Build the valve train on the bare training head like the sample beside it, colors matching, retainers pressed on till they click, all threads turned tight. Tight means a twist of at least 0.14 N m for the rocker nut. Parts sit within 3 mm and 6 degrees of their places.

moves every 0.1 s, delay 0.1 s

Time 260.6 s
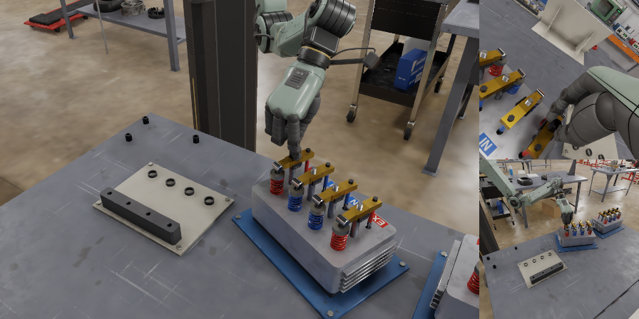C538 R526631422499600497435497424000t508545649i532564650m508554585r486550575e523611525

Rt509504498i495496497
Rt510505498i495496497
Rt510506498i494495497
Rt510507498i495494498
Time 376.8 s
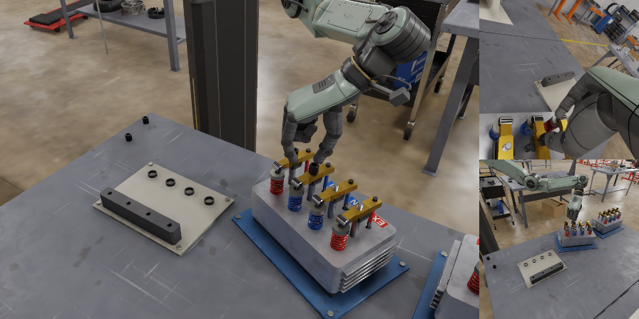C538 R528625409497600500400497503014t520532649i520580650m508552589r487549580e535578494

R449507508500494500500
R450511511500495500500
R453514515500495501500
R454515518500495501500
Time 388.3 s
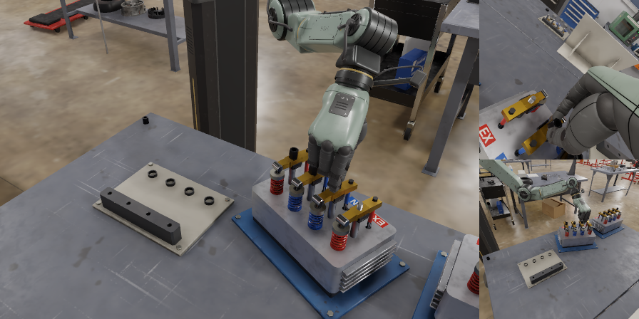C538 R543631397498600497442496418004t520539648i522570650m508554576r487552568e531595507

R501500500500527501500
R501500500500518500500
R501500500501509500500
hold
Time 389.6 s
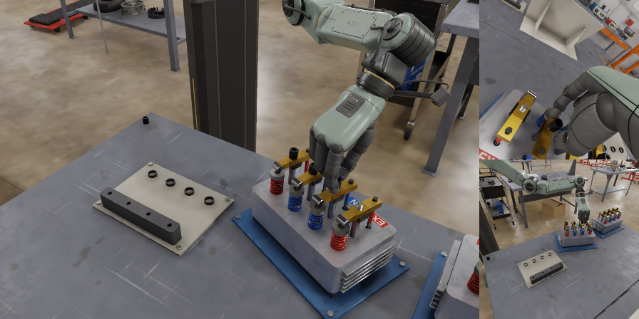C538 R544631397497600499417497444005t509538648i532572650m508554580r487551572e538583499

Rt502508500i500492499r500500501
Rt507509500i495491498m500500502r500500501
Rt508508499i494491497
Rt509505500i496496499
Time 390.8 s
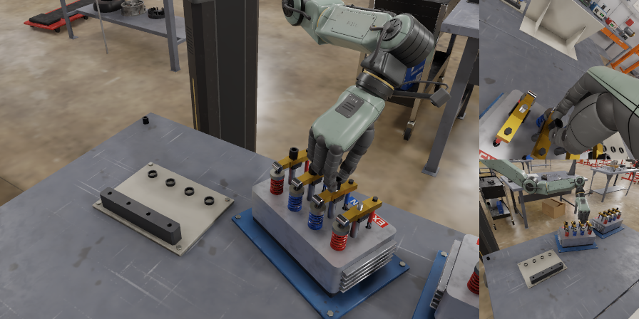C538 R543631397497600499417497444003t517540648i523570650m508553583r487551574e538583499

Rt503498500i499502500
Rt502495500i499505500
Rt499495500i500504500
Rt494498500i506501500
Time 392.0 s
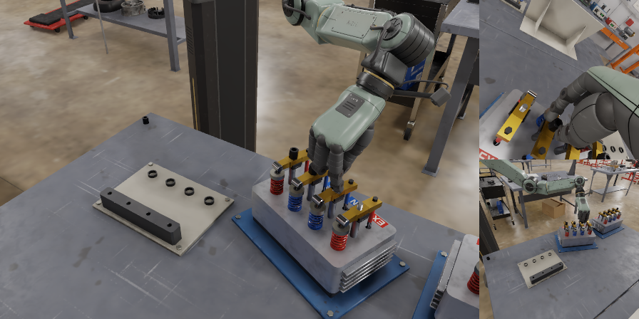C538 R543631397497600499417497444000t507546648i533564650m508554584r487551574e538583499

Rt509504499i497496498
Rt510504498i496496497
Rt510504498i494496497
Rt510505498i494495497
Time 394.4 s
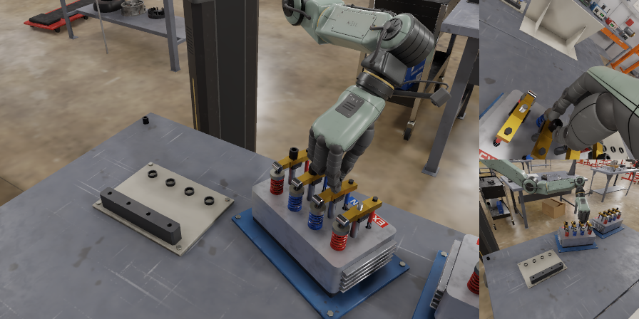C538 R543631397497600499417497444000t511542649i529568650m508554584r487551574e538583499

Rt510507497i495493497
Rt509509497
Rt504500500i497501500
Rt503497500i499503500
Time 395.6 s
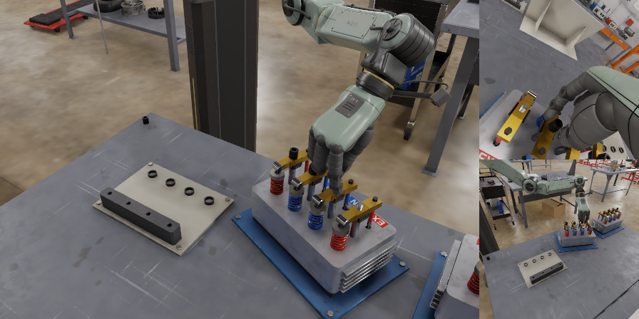C538 R543631397497600499417497444000t505543648i536567651m508554584r487551574e538583499

Rt508508499i494491497
Rt508505499i496495498
Rt508504499i497496498
Rt509504499i496496498
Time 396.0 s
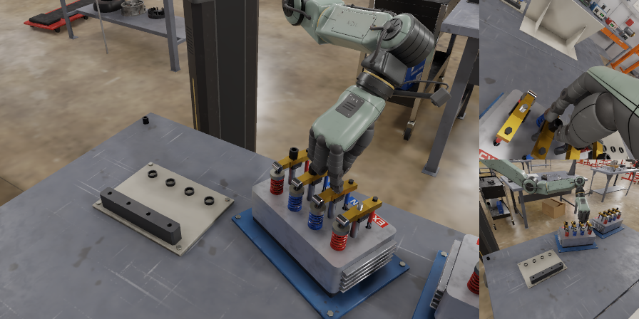C538 R543631397497600499417497444000t508545648i532564650m508554584r487551574e538583499

Rt510504499i496496498
Rt510505498i495496497
Rt511506498i495495497
Rt511507497i495494497
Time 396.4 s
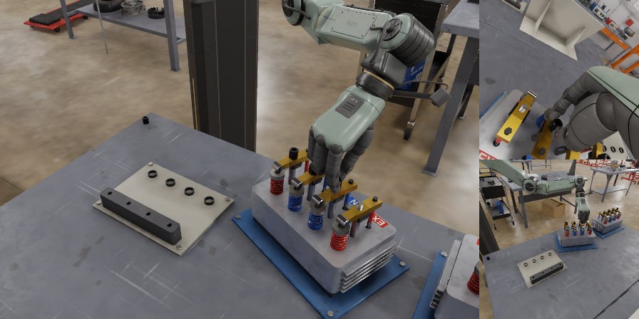C538 R543631397497600499417497444000t512541648i528568650m508554584r487551574e538583499

Rt510508498i496493498
hold
Rt503498500i498501500
Rt502495500i499504500
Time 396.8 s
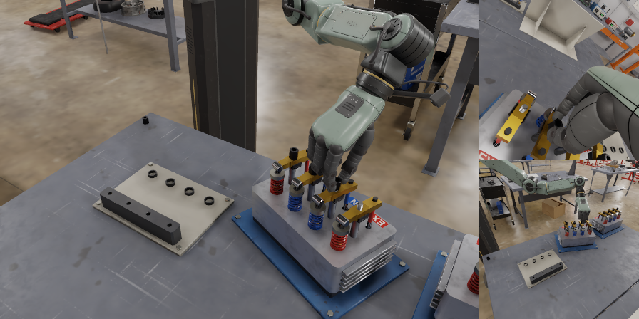C538 R543631397497600499417497444004t519540649i522571651m508554584r487551574e538583499

Rt500495499i500504499
Rt495498500i505502500
Rt489502500i511498500
Rt486507500i514494500
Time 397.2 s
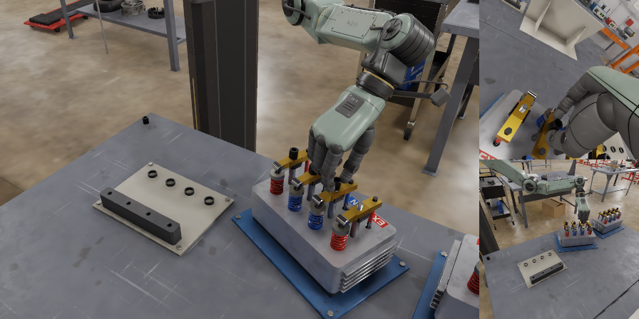C538 R543631397497600499417497444010t517535648i524575650m508554584r487551574e538583499

Rt489509500i510492500
Rt496509499i503492499
Rt504509499i497491498
Rt508509499i494491497
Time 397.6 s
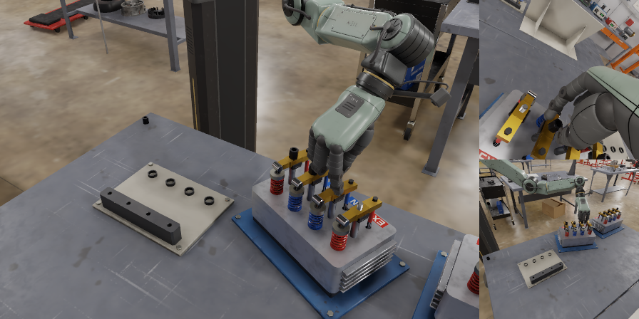C538 R543631397497600499417497444000t505544648i536566650m508554584r487551574e538583499

Rt509505500i496494499
Ri496496499
Rt508504499
R500501500t509504499i496496498
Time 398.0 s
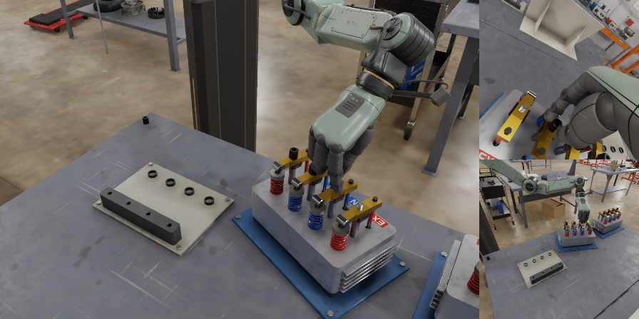C538 R543631397497600499417497444000t508544649i532565650m508554584r487551574e538583499

Rt510505498i495496497
Rt511505498i494496497
Rt511506498i494495497
Rt510507497i495493497
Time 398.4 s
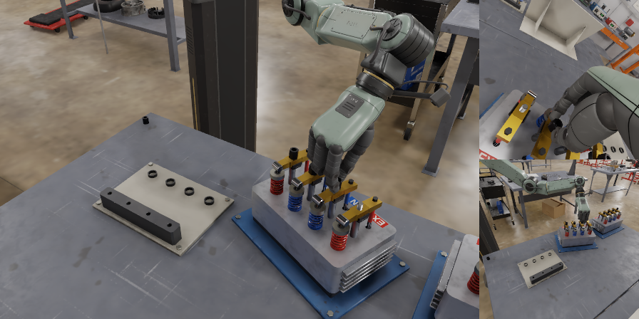C538 R543631397497600499417497444001t513541648i526569650m508554584r487551574e538583499

Rt509508497
Rt504499500i498500500
Rt502497500i499503500
Rt501496500i500504500
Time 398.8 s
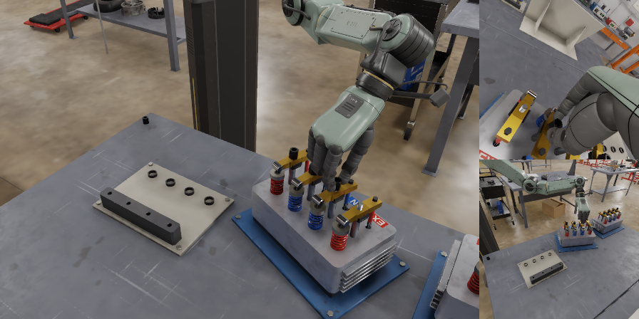C538 R543631397497600499417497444005t520539648i521572650m508554584r487551574e538583499

Rt497497500i503503500
Rt491500500i509500500
Rt487505500i513496500
Rt487508500i512493500
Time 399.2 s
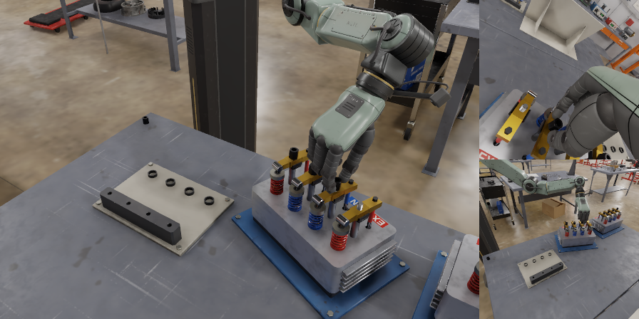C538 R543631397497600499417497444009t514536648i527574650m508554584r487551574e538583499

Rt493508500i506492500
Rt501508500i499491499
Rt507509499i495490497
Rt508508499i495491497
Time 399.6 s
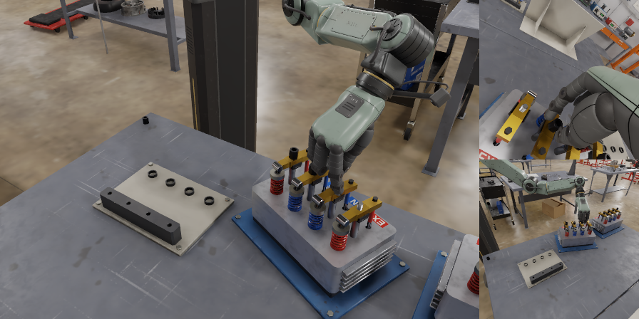C538 R543631397497600499417497444000t506545648i534564650m508554584r487551574e538583499

Rt508505499i496495498
Rt508504499i496496498
Rt509504499i496496498
Rt510504499i496496498
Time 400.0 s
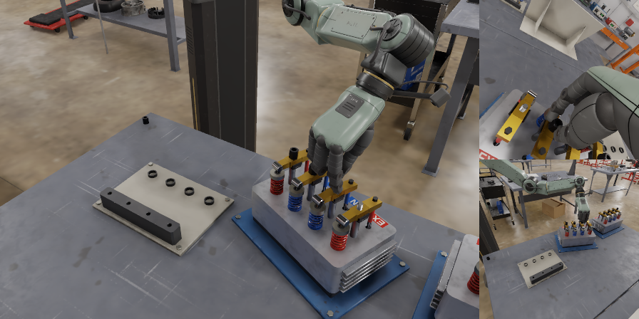C538 R543631397497600499417497444000t509544648i531565650m508554584r487551574e538583499

Rt511505498i495495497
Rt511506498i494495497
Rt511507497i495494497
Ri496492497
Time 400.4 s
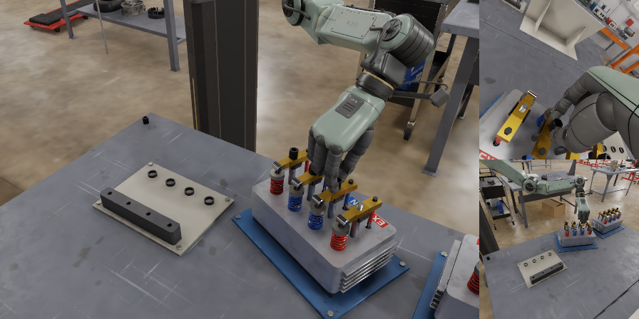C538 R543631397497600499417497444002t514540648i525570650m508554584r487551574e538583499

Rt508509497
Rt503498500i498502500
Rt501495500i499504500
Rt499496500i501504500
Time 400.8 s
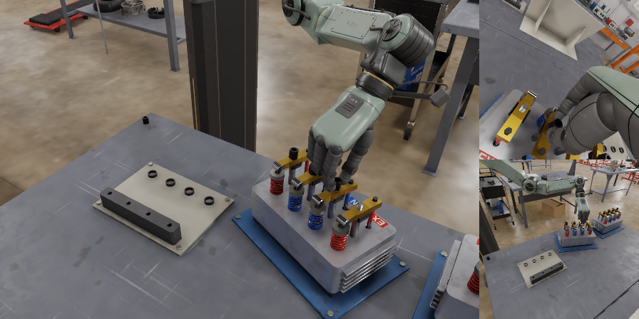C538 R543631397497600499417497444005t520538648i521572650m508554584r487551574e538583499

Rt493498500i506501500
Rt488503500i512497500
Rt486507500i513493500
Rt490509500i509492500
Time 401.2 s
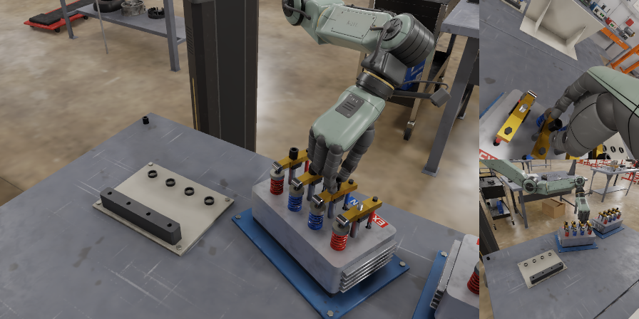C538 R543631397497600499417497444007t511537648i530573650m508554584r487551574e538583499

Rt498509500i502492499
Rt505509499i496492498
Rt508509499i494491498
Rt509505500i496495499
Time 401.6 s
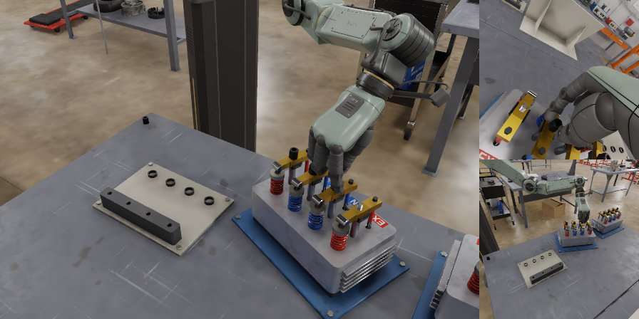C538 R543631397497600499417497444000t507546648i534564650m508554584r487551574e538583499

hold
Rt509504499i497496498
Rt509504498i495496497
Rt510504498i494496497
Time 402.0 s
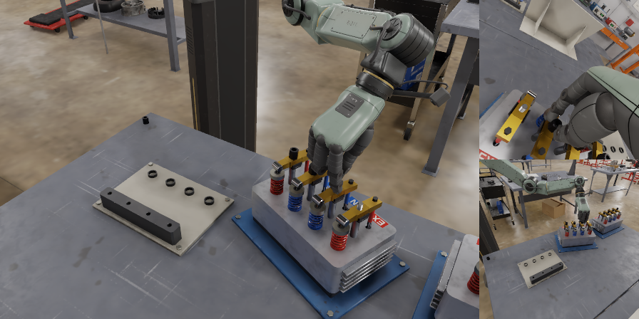C538 R543631397497600499417497444000t509544649i531566651m508554584r487551574e538583499

Rt511505498i494495497
Rt511506498i495494497
Rt510508497i496493497
Rt509509497
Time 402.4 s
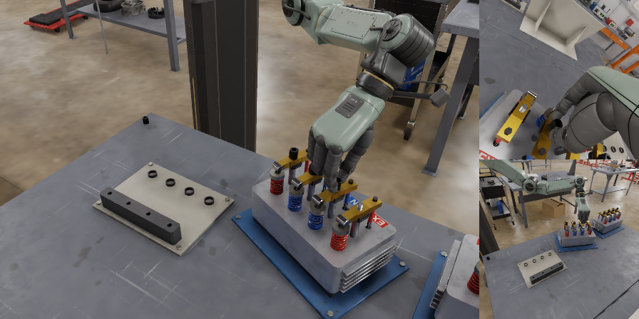C538 R543631397497600499417497444003t516540649i524570650m508554584r487551574e538583499

Rt504499500i499501500
Rt502496500i499504500
Rt500495500i500504500
R500500500t496497500i504502500
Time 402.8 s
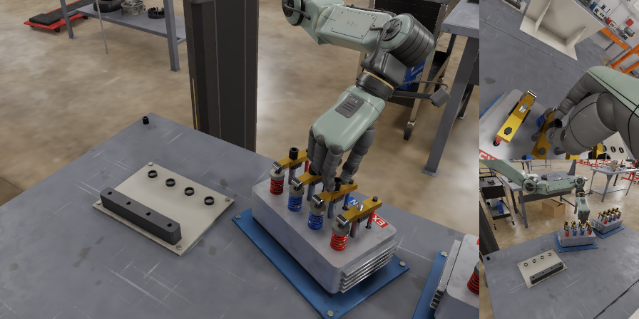C538 R543631397497600499417497444007t521537648i521573650m508554584r487551574e538583499

Rt490501500i510499500
Rt486506500i513494500
Rt487508500i511492500
Rt495508499i505492499
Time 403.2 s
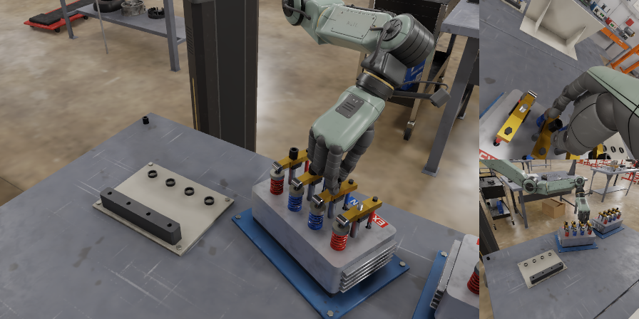C538 R543631397497600499417497444005t509538649i533571651m508554584r487551574e538583499

Rt502509499i498492498
Rt508509499i495491498
Rt509506500i495494499
hold
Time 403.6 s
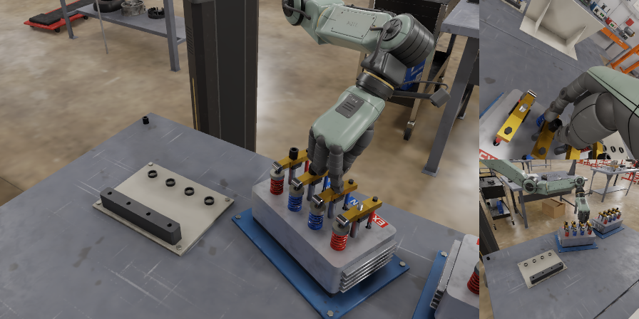C538 R543631397497600499417497444000t507545648i533563650m508554584r487551574e538583499

Rt508504499i496496498
Rt509505498i496496497
Rt510505498i495496497
Rt511505498i495496497
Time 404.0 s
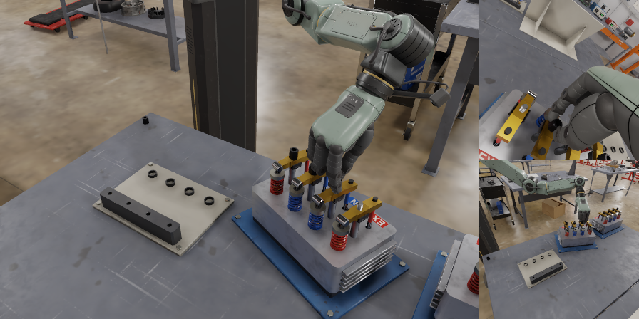C538 R543631397497600499417497444000t510543648i530566650m508554584r487551574e538583499

Rt511506498i495495498
Rt510507498i495493498
Rt509508498
Rt505500500i497500500
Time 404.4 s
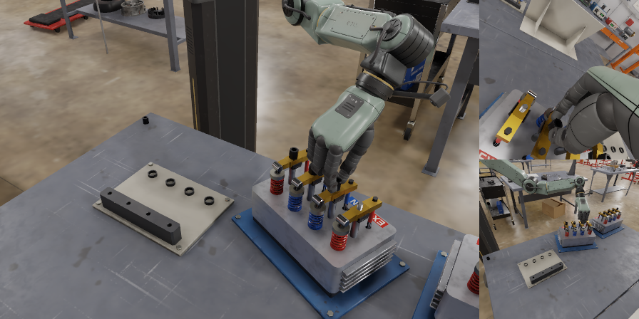C538 R543631397497600499417497444003t517540648i523571651m508554584r487551574e538583499

Rt503497499i499503499
Rt501495499i499504499
Rt498497499i502503499
Rt492499500i507501500
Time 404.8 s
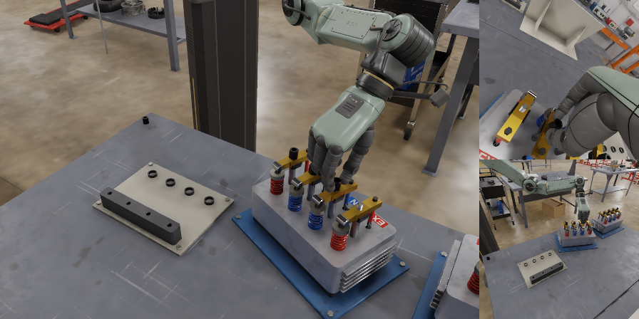C538 R543631397497600499417497444008t521536648i521574650m508554584r487551574e538583499

Rt487504500i512496500
Rt486508500i513493500
Rt492509500i508492500
Rt500509500i501492499
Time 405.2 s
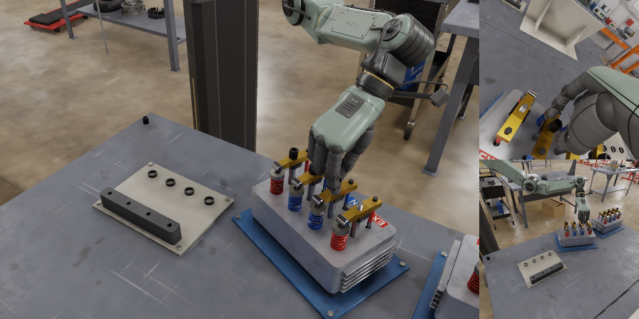C538 R543631397497600499417497444002t506540648i535570650m508554584r487551574e538583499

Rt506509500i495491498
Rt508508499i494491497
Rt508505500i496495499
Rt508504500i496496499
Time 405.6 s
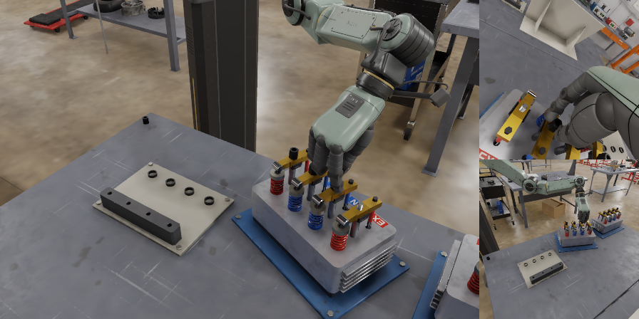C538 R543631397497600499417497444000t507546648i533564650m508554584r487551574e538583499

Rt509504499i496496498
Rt510504498i496496497
Rt510505498i495496497
Rt511506498i495495498
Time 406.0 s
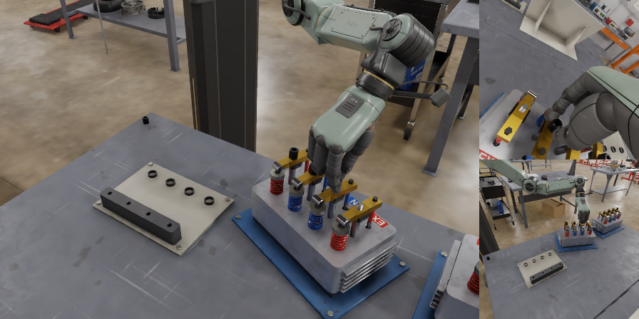C538 R543631397497600499417497444000t511542648i529567650m508554584r487551574e538583499

Rt511507498i495494498
Ri496493497
Rt508509497i498492497
Rt503498499i498501499
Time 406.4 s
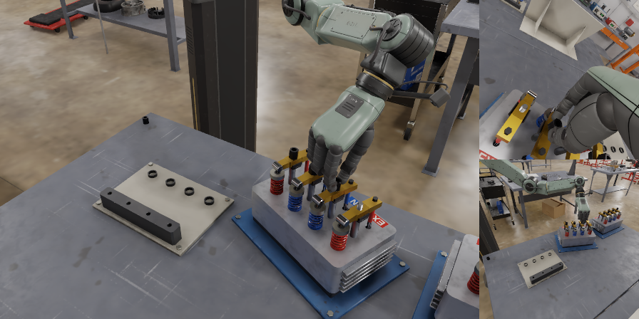C538 R543631397497600499417497444003t518540649i522571650m508554584r487551574e538583499

Rt502495500i499504500
Rt500496500i500504500
Rt495498500i505502500
Rt489502500i511498500
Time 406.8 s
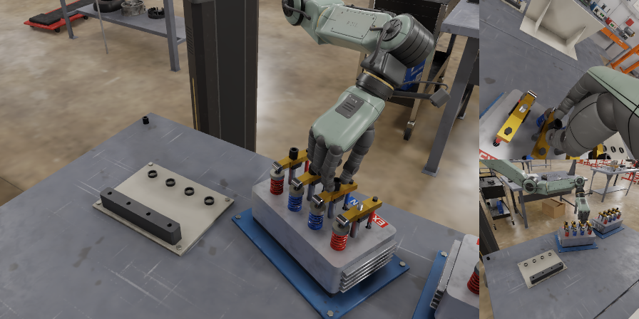C538 R543631397497600499417497444009t520536648i522574650m508554584r487551574e538583499

Rt486506500i513494500
Rt489508500i510492500
Rt496509499i503492499
Rt504509499i497492498
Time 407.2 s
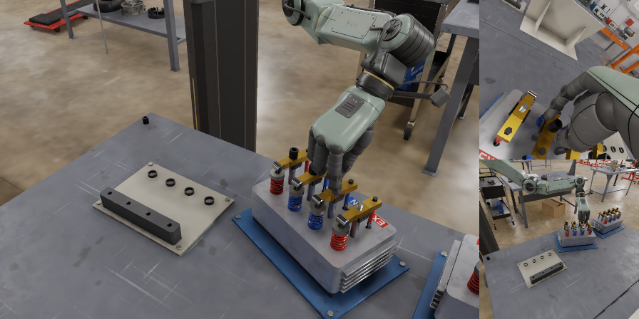C538 R543631397497600499417497444000t505541648i536568650m508554584r487551574e538583499

Rt508509499i495491498
Rt509505500i496494499
Ri497496499
R500501500t508504499i496496498
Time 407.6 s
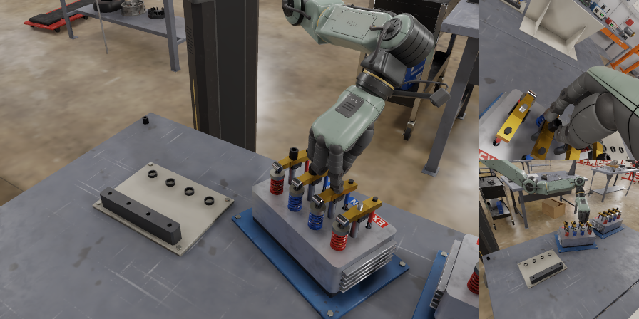C538 R543631397497600499417497444000t508545648i533564650m508554584r487551574e538583499

Rt509504499i496496498
Rt510505498i495496497
Rt511505498i495495497
Rt511506498i494495497
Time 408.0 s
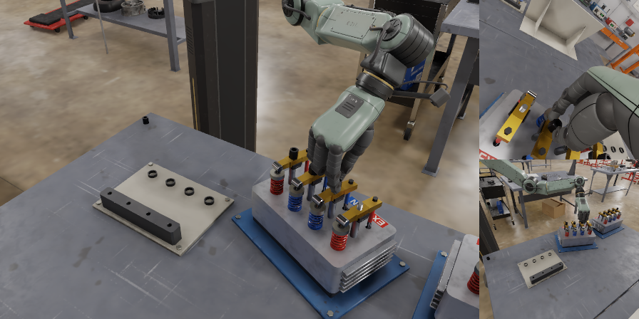C538 R543631397497600499417497444000t511542648i529568650m508554584r487551574e538583499

Rt511507498i495493498
hold
Rt505499500i498501500
Rt502496499i499503499
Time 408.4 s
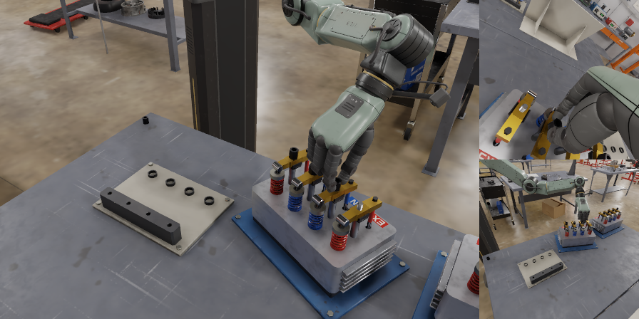C538 R543631397497600499417497444004t519540649i522571651m508554584r487551574e538583499

Rt501495499i499504499
Rt497497500i503503500
Rt491500500i509500500
Rt486505500i513495500
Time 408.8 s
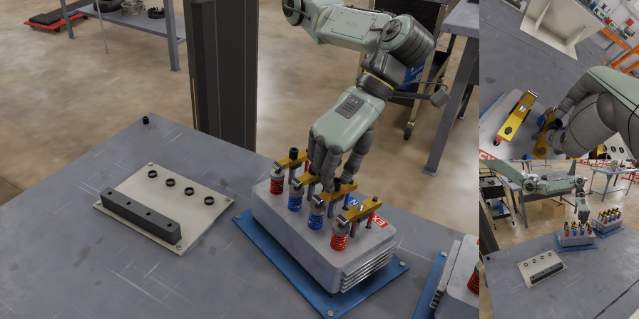C538 R543631397497600499417497444010t519535648i523575650m508554584r487551574e538583499

Rt486508500i512492500
Rt493509500i506492500
Rt501509500i499492499
Rt507509499i495491498
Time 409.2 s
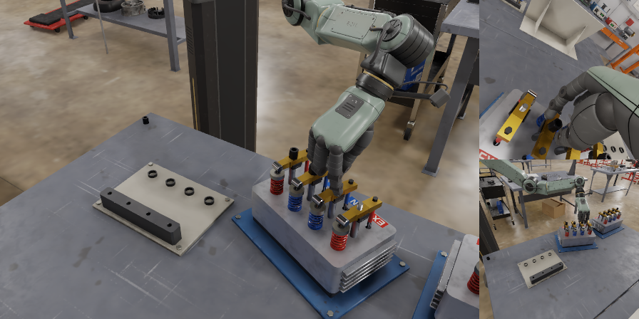C538 R543631397497600499417497444000t505543648i536567650m508554584r487551574e538583499

Rt508508499i494491497
Rt508504499i496495498
Rt508504499i496496498
Rt509504499i496496498
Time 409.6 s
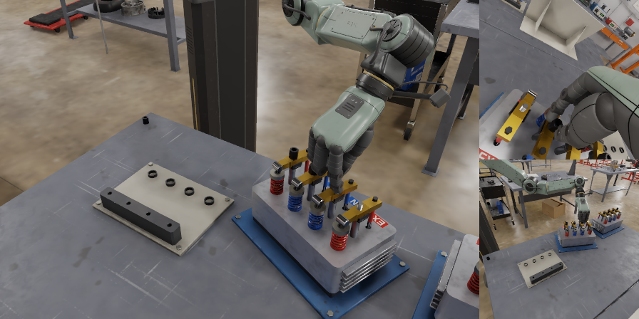C538 R543631397497600499417497444000t508545648i532564650m508554584r487551574e538583499

Rt510504499i496496498
Rt510505498i495495497
Rt511506498i495494497
Rt511507498i495493497
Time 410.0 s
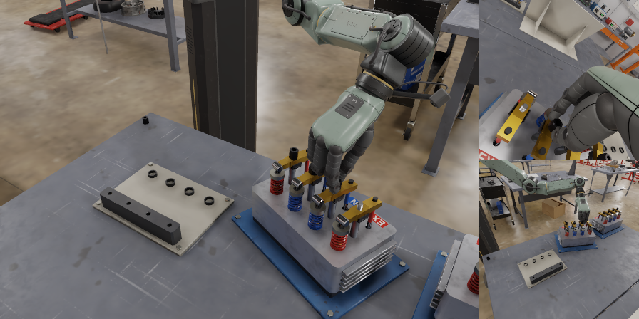C538 R543631397497600499417497444001t512541648i527569650m508554584r487551574e538583499

Ri496492497
Rt508509497i498492497
Rt503498500i498502500
Rt502495500i499505500
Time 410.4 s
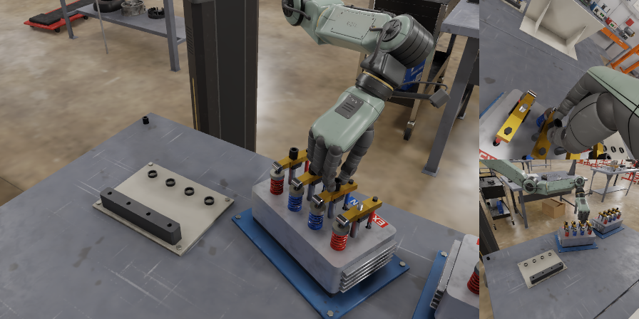C538 R543631397497600499417497444004t520539649i521571650m508554584r487551574e538583499

Rt499496500i501504500
Rt493498500i506501500
Rt488503500i512497500
Rt486507500i513493500
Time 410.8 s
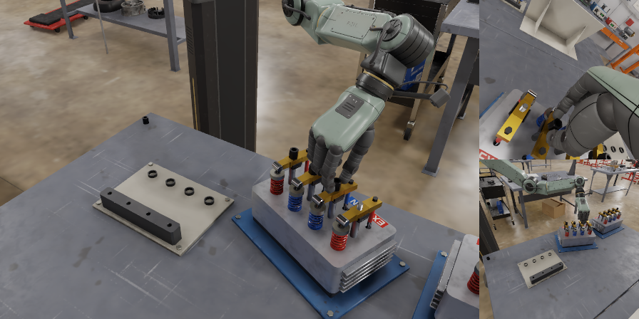C538 R543631397497600499417497444010t516535649i525575651m508554584r487551574e538583499

Rt490509499i509492499
Rt498509499i502492499
Rt505509499i496491498
Rt508509499i494491498
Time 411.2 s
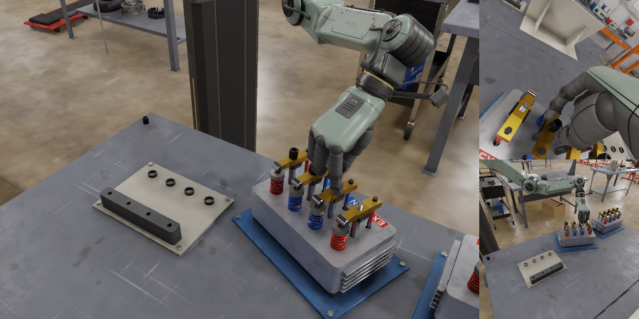C538 R543631397497600499417497444000t506545648i535565650m508554584r487551574e538583499

Rt508505500i496495499
Rt508504499
Rt509504499i497496498
Rt509504498i495496497
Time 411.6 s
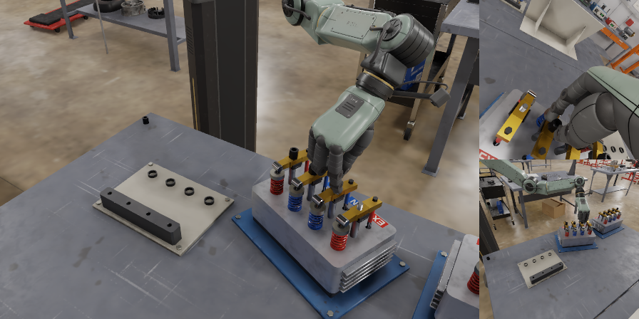C538 R543631397497600499417497444000t508545648i532565651m508554584r487551574e538583499

Rt510504498i494496497
Rt511505498i495495497
Rt511506498i495494497
Rt510508498i496493497
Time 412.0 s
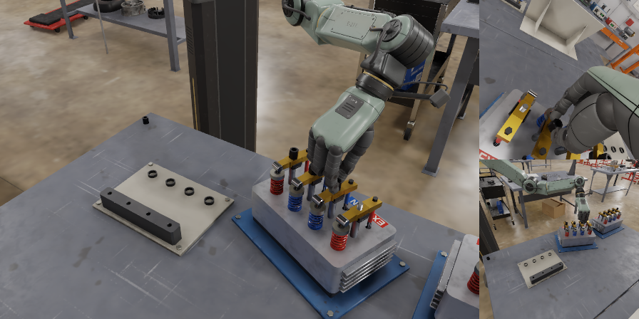C538 R543631397497600499417497444002t514541648i526569650m508554584r487551574e538583499

Rt508509498
Rt504499500i498501500
Rt502496500i499504500
Rt501495500i500504500
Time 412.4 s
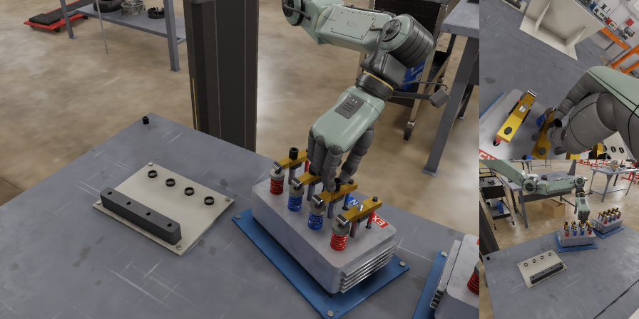C538 R543631397497600499417497444005t520539649i521572650m508554584r487551574e538583499

R500500500t496497500i504502500
Rt490501500i510499500
Rt486506500i513494500
Rt487508500i511493500
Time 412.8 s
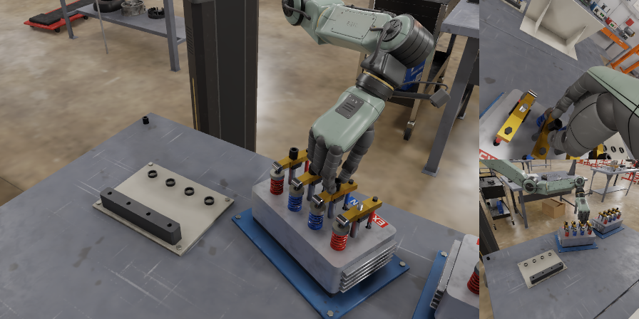C538 R543631397497600499417497444009t514536649i528574650m508554584r487551574e538583499

Rt495508499i505492499
Rt502509499i498492498
Rt508509499i495491498
Rt509506500i495494499
